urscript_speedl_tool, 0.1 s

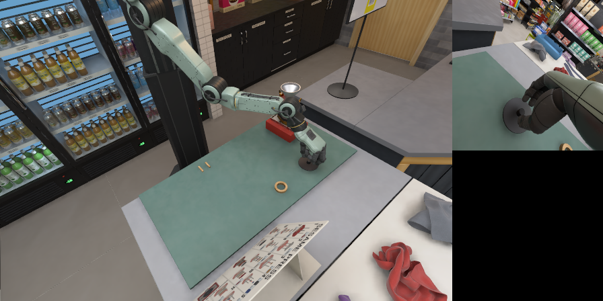R 302 782 672, -1 100 0, 73 1 -68, 34, tips 19 30 149, 31 83 150, 8 83 150, -13 48 80. Base. Camera 1685, -7 72 69, 100 10 0

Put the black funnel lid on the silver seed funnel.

speedl(in_tool([0.004, -0.001, 0.060, 0.00, 0.00, 0.00]), a=5)
rq_move(180)
set_thumb([0.000, 0.000, 0.000])
set_index([0.000, 0.000, 0.000])
set_middle([0.000, 0.000, 0.000])
set_ring([0.000, 0.000, 0.000])
set_base([0.000, 0.000, 0.00])
